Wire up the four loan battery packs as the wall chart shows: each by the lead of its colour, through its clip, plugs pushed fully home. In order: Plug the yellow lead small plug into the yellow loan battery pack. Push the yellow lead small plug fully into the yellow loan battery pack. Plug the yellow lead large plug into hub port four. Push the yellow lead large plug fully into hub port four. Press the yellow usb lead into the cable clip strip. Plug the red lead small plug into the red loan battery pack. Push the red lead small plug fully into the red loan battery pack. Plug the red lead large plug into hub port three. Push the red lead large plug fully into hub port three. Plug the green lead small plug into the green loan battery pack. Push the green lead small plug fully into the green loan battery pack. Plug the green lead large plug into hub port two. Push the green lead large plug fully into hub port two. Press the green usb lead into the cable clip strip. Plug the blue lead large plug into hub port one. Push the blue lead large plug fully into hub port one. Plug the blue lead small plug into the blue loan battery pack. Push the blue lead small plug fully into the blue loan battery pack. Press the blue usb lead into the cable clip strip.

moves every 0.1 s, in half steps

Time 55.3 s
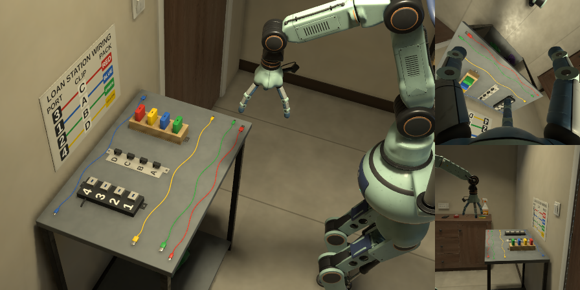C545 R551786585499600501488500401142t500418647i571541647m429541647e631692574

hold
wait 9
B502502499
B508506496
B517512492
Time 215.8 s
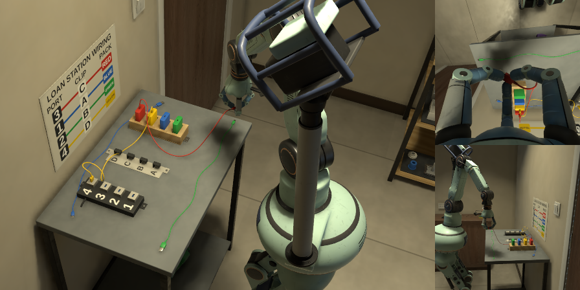C545 R532812605501600505416503446015t500485631i513506633m485507632e556690545

R469408421490562503500
R466416418493564502500
R463428414496564501500
R463438414496564501500
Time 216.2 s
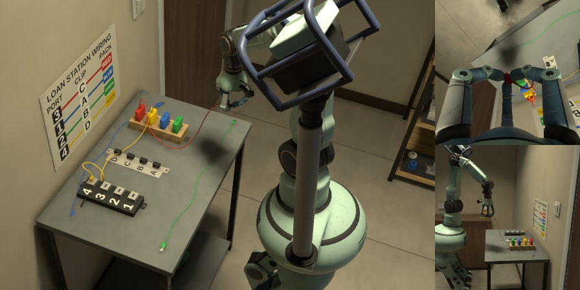C545 R523792585500600502400500497015t500485631i513506633m485507632e566686526

R462444416496564501500
R462448416498564499500
R459450413498564499500
R453454411497564501500
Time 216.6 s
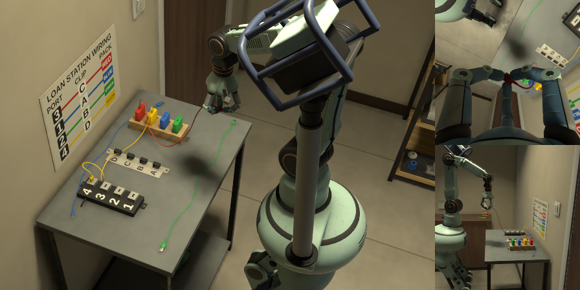C545 R515781567501600501410500543015t500485631i513506633m485507632e576685518

R440462406497564501500
R427474406497562501500
R417486406497558501500
R411496409497554501500
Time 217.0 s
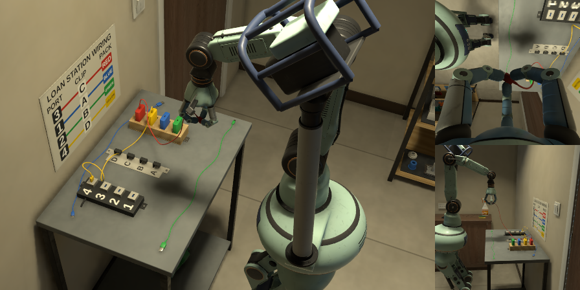C545 R501776549500600501434499575015t500485631i513506633m485507632e578685522

R409500410497552501500
R404504413497550501500
R397512419497548501500
R393520426497544501500
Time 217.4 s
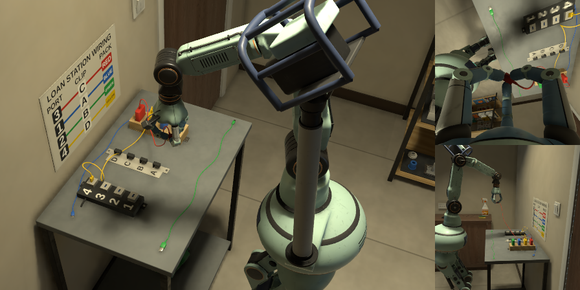C545 R478777529501600501470500595015t500485631i513506633m485507632e562686527

R391526438497538501500
R392530446499534502500
R405530457499530502500
R423526466499524502500
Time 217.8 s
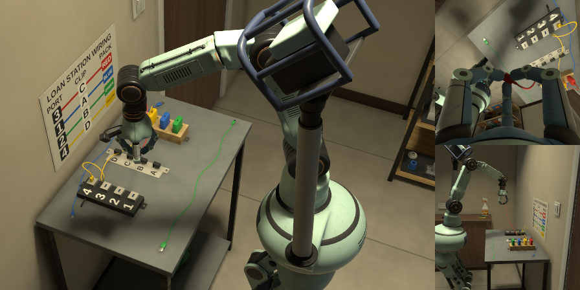C545 R456783519501600500494500600015t500485631i513506633m485507632e539693525

R445518476499516502500
R460512481499512502500
R469510487499510502500
R474510489499508502500
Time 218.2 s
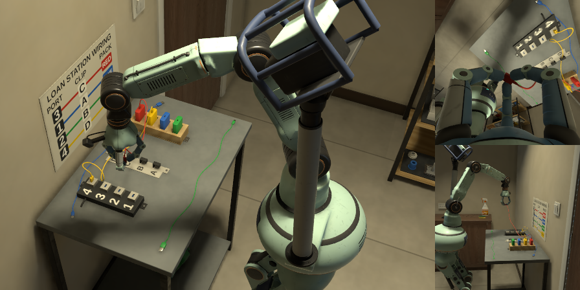C545 R449785515501600500502500600015t500485631i513506633m485507632e530697523

R484506492
R492502497
hold
R500500500
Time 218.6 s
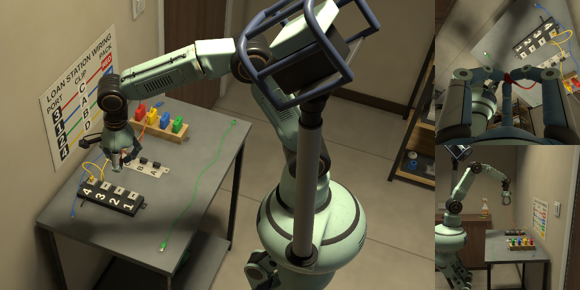C545 R446786514500600500504500600015t500485631i513506633m485507632e528698523

hold
hold
hold
R499502502
R495512509500504500500
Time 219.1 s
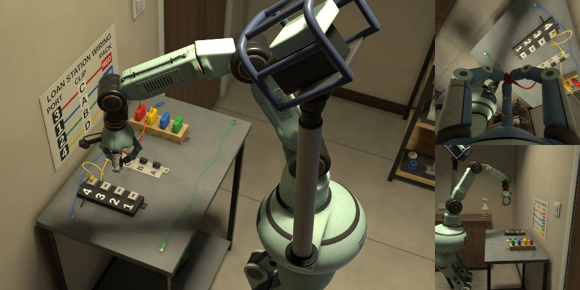C545 R446786515500600500504500600015t500485631i513506633m485507632e528698523

R488524517500508500500
R482536527500510500500
R477544534500512500500
R478540531500512500500
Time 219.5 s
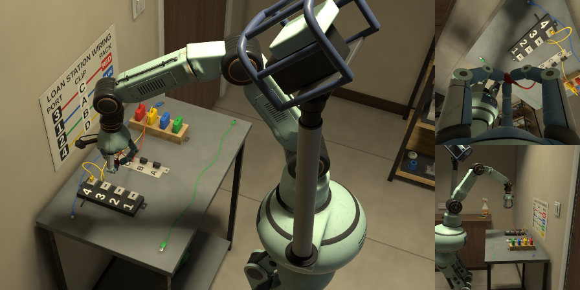C545 R442794521500600500512500599015t500485631i513506633m485507632e523701524

R485532524500510500500
R490522516502508501500
R492514512502506501500
R495508507
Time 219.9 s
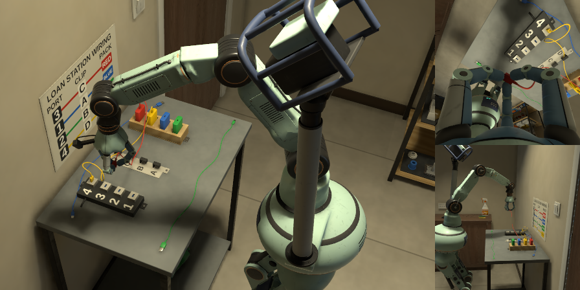C545 R440799524500600500518500598015t500485631i513506633m485507632e519704526

R499506504
hold
R500500500
hold
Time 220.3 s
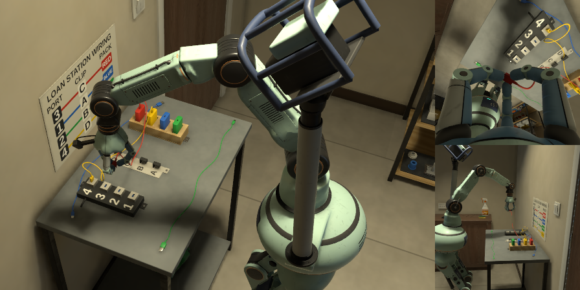C545 R440799524500600500518500598015t500485631i513506633m485507632e519704526

hold
hold
R513504498
R526508499
R528514504
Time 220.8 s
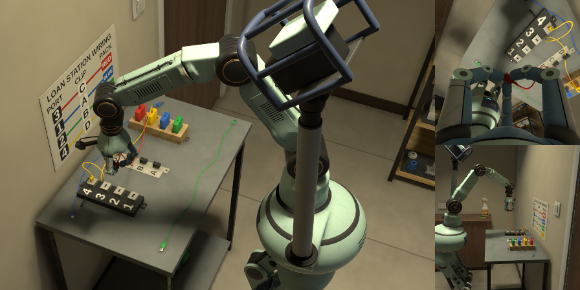C545 R442800524500600500517500598015t500485631i513506633m485507632e521703526

R522518510
R513518511
R504516512
R501524522500502500500
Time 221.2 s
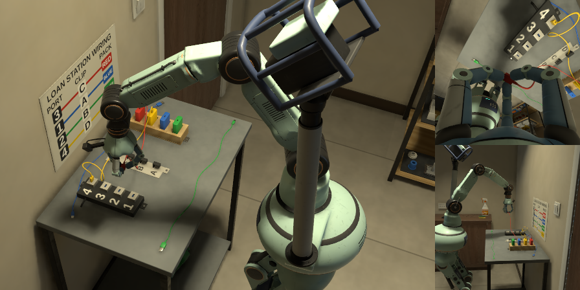C545 R446803526500600500518500598015t500485631i513506633m485507632e522702527

R496536535503506499500
R483552553507510498500
R472562566510514497500
R466566571510516497500
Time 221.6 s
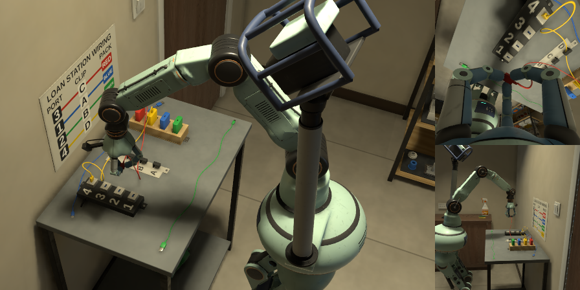C545 R442814537502600504524496597015t500485631i513506633m485507632e515708530

R466566571511516498500
R469570570513516498500
R471572562511514500500
R482570545506510500500
